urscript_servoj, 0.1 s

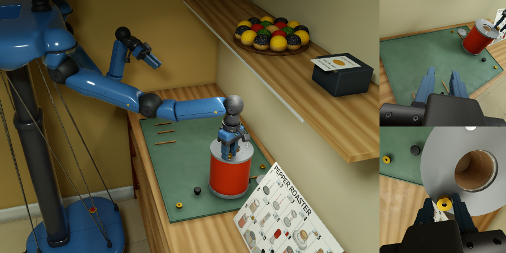R joints 30 67 38 0 -105 -146, 655 -546 235, 0 0 -100, 90 44 0, 35. L joints -7 22 143 32 -111 0, 502 53 374, 61 -58 -54, -62 -78 13, 28. Torso joints 716. Base. Camera 157 -1654 1156, 24 80 -55, 96 -28 1
servoj([0.5216, 1.1682, 0.6664, -0.0010, -1.8392, -2.5485]) # right
rq_move(160) # right
servoj([-0.1179, 0.3880, 2.4965, 0.5670, -1.9347, -0.0041]) # left
rq_move(179) # left
set_torso([0.716])
set_base([0.000, 0.000, 0.0000])

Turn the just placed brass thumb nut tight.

servoj([0.5209, 1.1684, 0.6647, -0.0028, -1.8361, -2.9101]) # right
rq_move(217) # right
set_base([0.000, 0.000, 0.0002])
